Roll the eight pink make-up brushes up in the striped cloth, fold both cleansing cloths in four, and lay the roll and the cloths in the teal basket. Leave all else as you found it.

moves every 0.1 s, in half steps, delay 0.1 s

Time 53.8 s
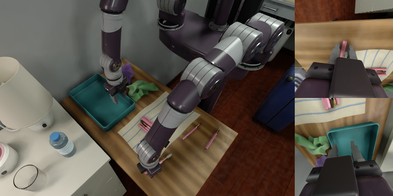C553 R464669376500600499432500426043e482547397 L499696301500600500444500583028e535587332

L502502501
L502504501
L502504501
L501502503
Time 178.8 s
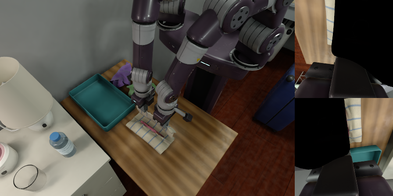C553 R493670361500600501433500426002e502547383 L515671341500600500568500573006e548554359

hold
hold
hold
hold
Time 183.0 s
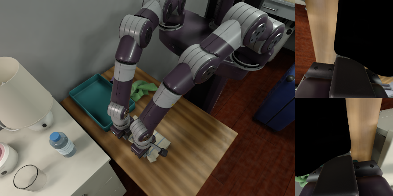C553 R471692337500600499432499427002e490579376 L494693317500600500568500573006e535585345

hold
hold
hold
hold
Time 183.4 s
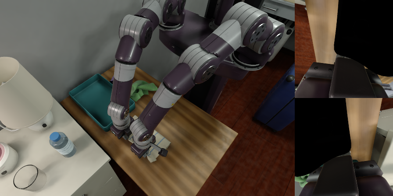C553 R471692337500600499432499427002e490579376 L494693317500600500568500573006e535585345

hold
R501500503 L502500501
R501502503500500500504 L501502503500500500497
R501502503 L501504503502500501504
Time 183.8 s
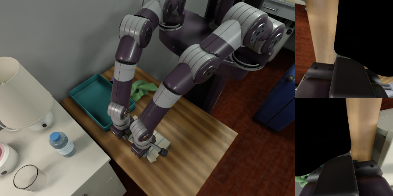C553 R471692337500600499432499427002e490580376 L494693317500600500568500573006e535586345

R501504503502500501510 L501504503502500501510
R498502499 L501502498499500502510
R496500496500500500510 L497500496499500502506
R496498496 L496498496500500500500
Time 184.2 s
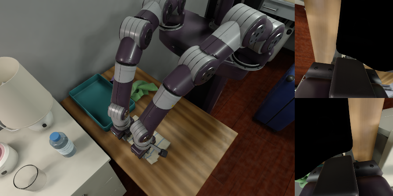C553 R471693337500600500432500427023e490581376 L493694317499600500568500573012e535587344

R496498496500500500504 L494498495500500500514
R496498496 L496498496
L499498497
hold
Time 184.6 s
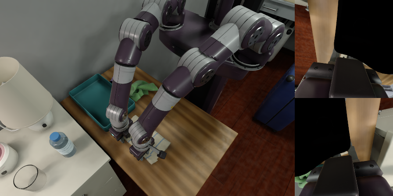C553 R470693336500600501432500427027e490582376 L492694316499600500568500574026e534588344

hold
L501498503
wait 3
R497498496 L499498497
R495498493497500501500 L495498493497500501500
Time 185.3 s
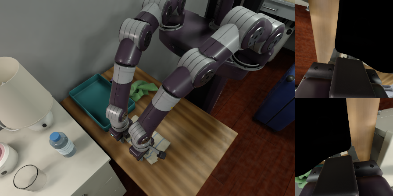C553 R470693336500600500432500427027e490583376 L492694315499600500568500573026e534588344

R488500487496500503500 L488500487
R485500486496500504500 L483500485496500503500
R484498483496500504500 L482498482493500505500
R485494481493500505500 L482492482492500507500
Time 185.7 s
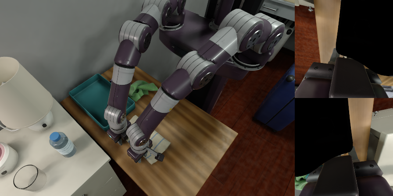C553 R467693333498600498432497427027e489585376 L489694312498600498568503573026e534591343

R486488484493500505500 L487486487493500505500
R490482488493500505500 L492482489494500504500
R496478496 L497478496496500503500
R502474501 L502474501498500504500
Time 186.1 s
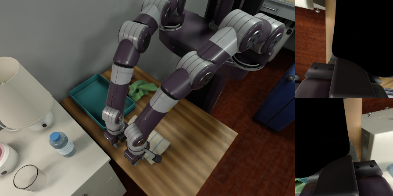C553 R464690329494600493432491427027e489582376 L486692309495600493568508573026e534588343

R503472504499500502500 L503472504
R503472504 L503474504
R503478504 L503478504
R502486501 L504486502498500499500
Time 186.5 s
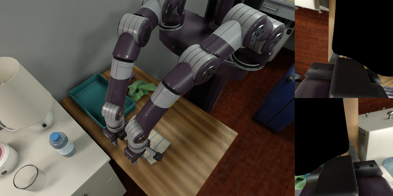C553 R464685330493599492432490427027e490577377 L486686309493599493568510573026e534583344

R502492501 L502492501
R501496503499500502500
R501498503
hold
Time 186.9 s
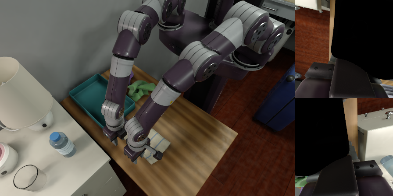C553 R464684330493599492432489427027e490576377 L487685309494599492568510573026e534582344

R504498502500500500509 L504498502500500500504
R508494506501500498500 L511494501
R517492511502500496518 L520486496502500501507
R531486518504500496500 L536478491503500499500
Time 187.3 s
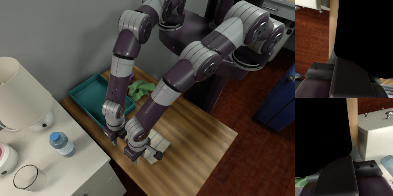C553 R465684330494600493432490427050e490575377 L488685309494599492568510573035e536580344

R544482524506500496512 L548472488504500497505
R549486527504500496500 L554468487506500496500
R550490525504498496509 L555468488506500496500
R551496523 L556474490504500496500
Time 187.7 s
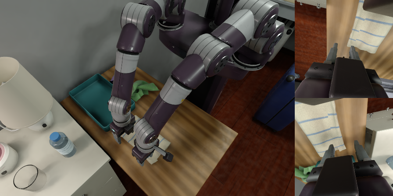C553 R475681335497600496432495426074e494568376 L499678306495600496568506573040e541572341

R553500520504500497508 L559480494502500496505
R551500519504500497500 L561482495502500496500e530476495
R553500520504500497508 L560482497502500496500e533480497
R553500520502500496500 L560482497502500496500
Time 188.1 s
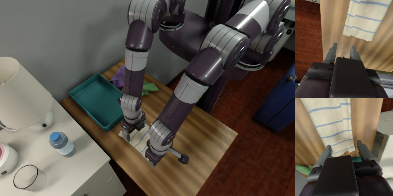C553 R487681339498600499432498426090e500565375 L512674304497600498568504573045e548566340

R551504519502500496503 L560482497504500497504
R539518515502500496500 L560484497504500497500
R526532511 L557484497502500496500
R516532508501500498500 L543486499502500496500
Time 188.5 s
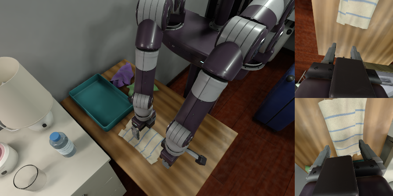C553 R495685342500600500432500426093e504567374 L525671303498600500568501573049e555560339

R508522506 L530490499
R503510504 L515494501
hold
hold
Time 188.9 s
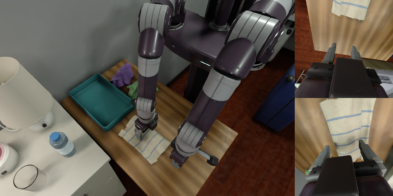C553 R496688342500600500432500426093e505569373 L529670303499600500568500573049e557559338

hold
R499504502
R499508502
R500514504
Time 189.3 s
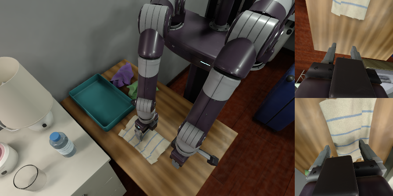C553 R496690342501600500432500426093e505570373 L529670303499600500568500573049e557559338

R500518504
R500520504
R500520504
R501514503499500502500
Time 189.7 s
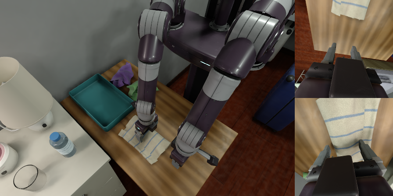C553 R496694343501600500432501426093e504574372 L529670303499600500568500573049e557559338

R502508501
R501504503
hold
hold
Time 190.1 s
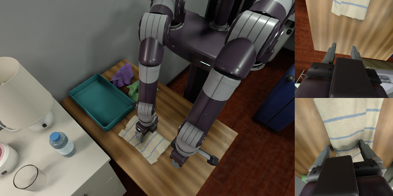C553 R496696343500600500432500426093e505575372 L529670303499600500568500573049e557559338

hold
R500498500500500500497
hold
R501498503500500500497
hold
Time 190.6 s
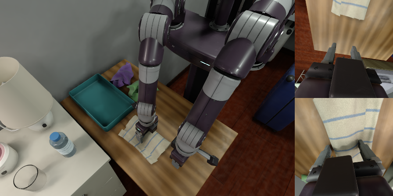C553 R496696343500600500432500426087e505576372 L529670303499600500568500573049e557559338

R501498503500500500497
hold
R499498502500500500497
hold
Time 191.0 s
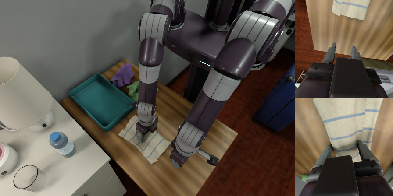C553 R496696343500600500432500426081e505576372 L529670303499600500568500573049e557559338

R501498503500500500497
hold
R501498503500500500497
hold
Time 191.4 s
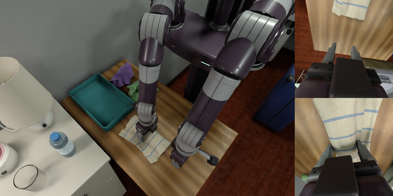C553 R496695343500600500432500426075e505576372 L529670303499600500568500573049e557559338

R499498502500500500497
hold
R499498502498500499497
hold
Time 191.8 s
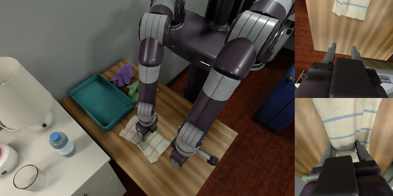C553 R496695343500600500432500426069e504575372 L529670303499600500568500573049e557559338

R501498503500500500497
hold
R502500501500500500497
hold
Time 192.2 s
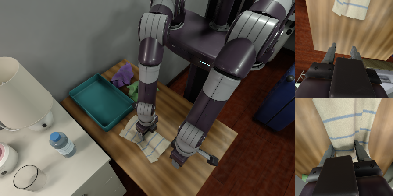C553 R496696343500600500432500426063e505576372 L529670303499600500568500573049e557559338

R499498502499500502497
hold
R501498503500500500497
hold
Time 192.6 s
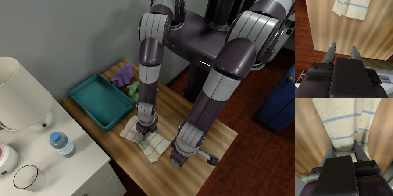C553 R496696343500600500432500426057e505576372 L529670303499600500568500573049e557559338

R501498503500500500497
hold
R499498502500500500497
hold
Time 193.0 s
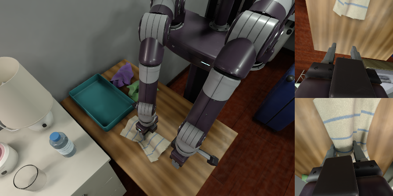C553 R496695343500600500432500426051e505576372 L529670303499600500568500573049e557559338

R499498502498500499497
hold
R501500503500500500500
R501500503
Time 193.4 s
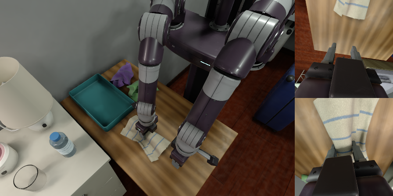C553 R496696343500600500432500426050e505575372 L529670303499600500568500573049e557559338

hold
hold
hold
hold
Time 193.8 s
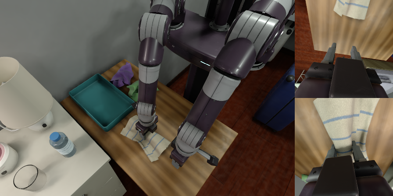C553 R496695343500600500432500426050e505575372 L529670303499600500568500573049e557559338

hold
hold
hold
hold
hold
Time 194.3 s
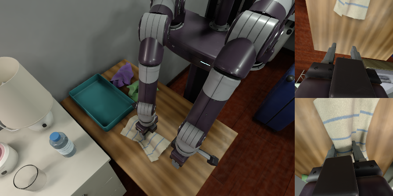C553 R496695343500600500432500426050e505576372 L529670303499600500568500573049e557559338

hold
hold
R501496503
R499494502
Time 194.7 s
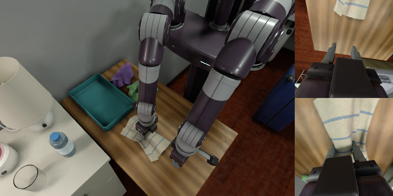C553 R496695343500600500432500426049e505575372 L529670303499600500568500573049e557559338

R500490500
R500488500500500500497
R501486503500500500496
R499486502
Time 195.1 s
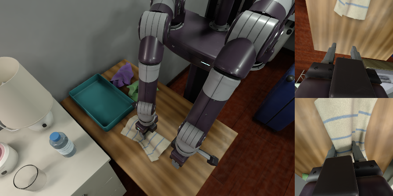C553 R496694343500600500432500426045e505573372 L529670303499600500568500573049e557559338

R500488500500500500497
R499490502
R501494503500500500497
hold
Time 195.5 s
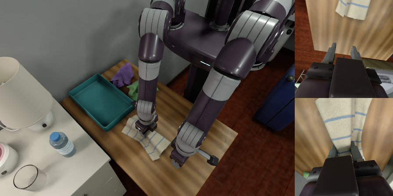C553 R496692343500600500432500426039e505572373 L529670303499600500568500573049e557559338

R501500503500500500497
hold
R499498502498500499497
hold
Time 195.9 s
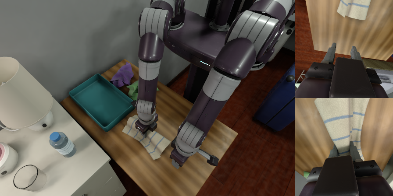C553 R496692343500600500432500426035e505572373 L529670303499600500568500573049e557559338

hold
hold
R501494503
R500488500
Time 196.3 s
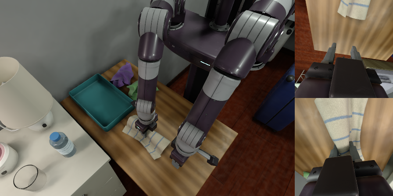C553 R496691343500600500432500426034e505572373 L529670303499600500568500573049e557559338

R498478499499502502497
R496470498499502502496
R495468497 L501498503
R495468497500500500497
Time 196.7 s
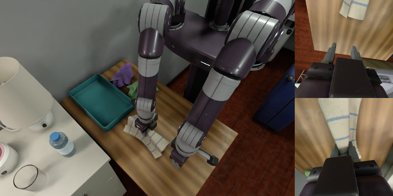C553 R496687342500600499432499427030e505567374 L529670303499600500568500573049e557559338

R494470495499500502500
R493470492498500504497
R494472495498500504500
R496482498499500502497
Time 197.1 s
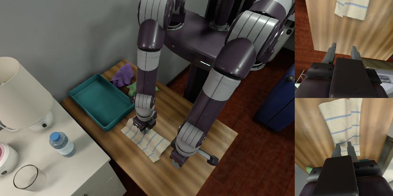C553 R494680340498600498432497427024e505562375 L529670303499600500568500573049e557559338

hold
R499500502500500500497
R501498503
R501498503500500500497
